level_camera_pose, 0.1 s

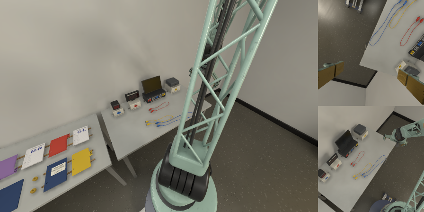R 353 459 758, 22 91 36, -76 -8 65, 176. Base. Camera 911, 0 69 73, 100 0 0
R588615439522591536424492565176 B500500500

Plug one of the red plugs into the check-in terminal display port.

R588615439521591537424491564176 B483454568
